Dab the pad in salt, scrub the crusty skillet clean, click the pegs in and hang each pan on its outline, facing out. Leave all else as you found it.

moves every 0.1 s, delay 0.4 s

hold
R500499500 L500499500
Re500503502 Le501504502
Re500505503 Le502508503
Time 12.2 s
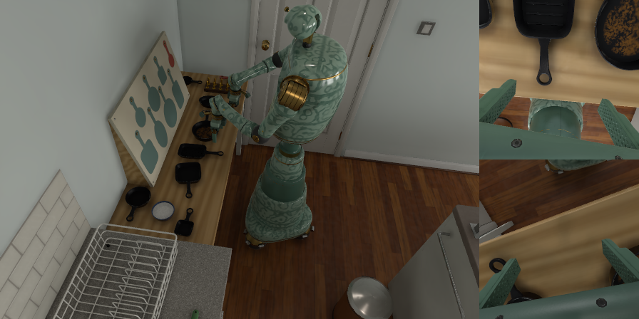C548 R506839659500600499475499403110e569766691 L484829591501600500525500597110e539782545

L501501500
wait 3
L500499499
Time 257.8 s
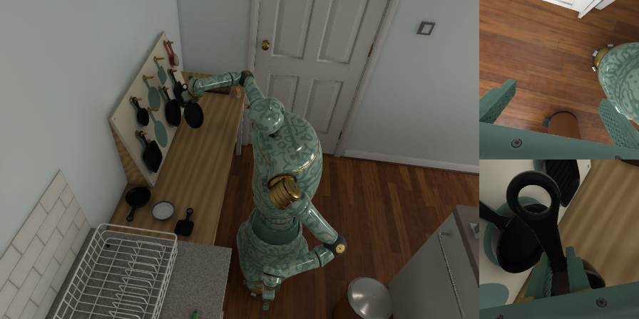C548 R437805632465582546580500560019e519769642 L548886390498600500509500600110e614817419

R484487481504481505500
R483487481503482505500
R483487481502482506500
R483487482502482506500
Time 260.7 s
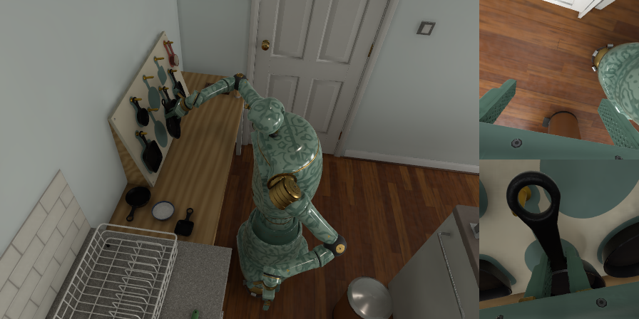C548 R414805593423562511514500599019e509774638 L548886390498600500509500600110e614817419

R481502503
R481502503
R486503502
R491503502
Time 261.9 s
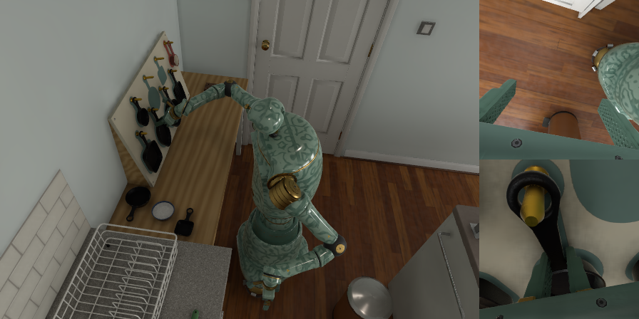C548 R401812591423562510513500599030e499778632 L548886390498600500509500600110e614817419

R512490498
R524484497
R537482494500501499500
R541487487499504497500
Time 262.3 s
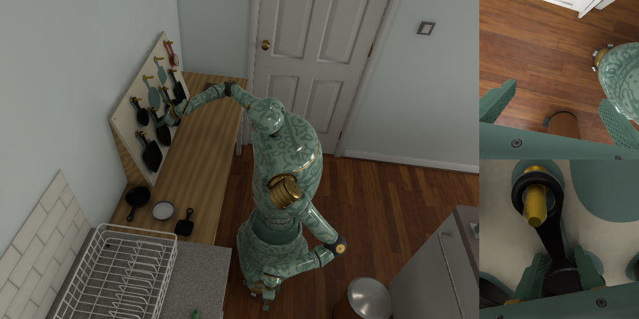C548 R401812591423563510513500599038e499778632 L548886390498600500509500600110e614817419

R536495476498509493500
R528503468497513489504e470499482
R522507465497515488500e461498474
R519507465496516488500
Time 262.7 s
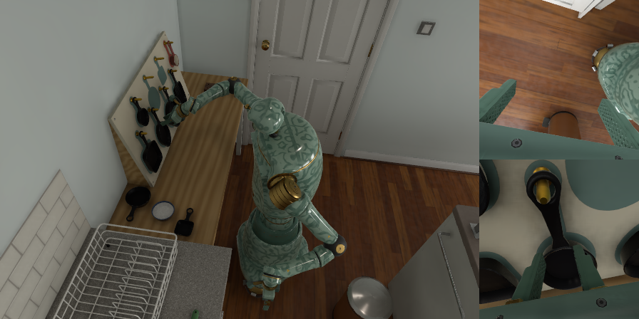C548 R415806588424564512516500599038e504775636 L548886390498600500509500600110e614817419

R519508465496515489500
R518508465495515489500
R516508465495515489500
R515508465494516489500
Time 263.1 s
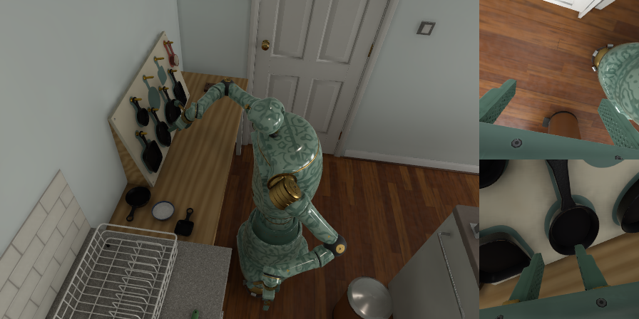C548 R425808574439576523536501593042e490775626 L548886390498600500509500600110e614817419

R515509465493516490500
R515510465492515490500
R514510465491515491500
R513510465491515491500
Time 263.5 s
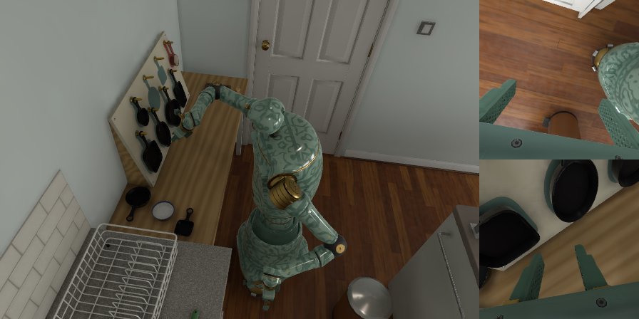C548 R432812559457586528555500583042e477770613 L548886390498600500509500600110e614817419

R512511465491515492500
R512511464490515492500
R511512464490515493500
R510512464489515494500
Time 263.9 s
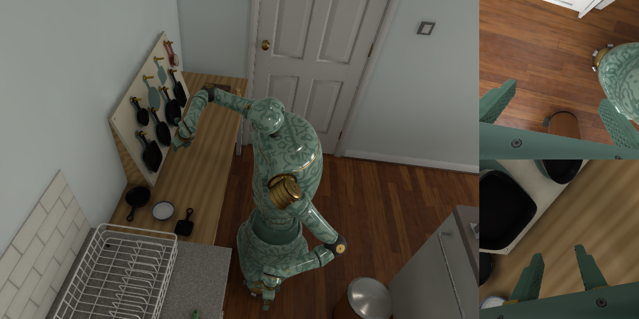C548 R438816544476593526573500568042e470766600 L548886390498600500509500600110e614817419

R510513463489515494500
R510514462489514495500
R509514462488514495500
R508515462488515496500
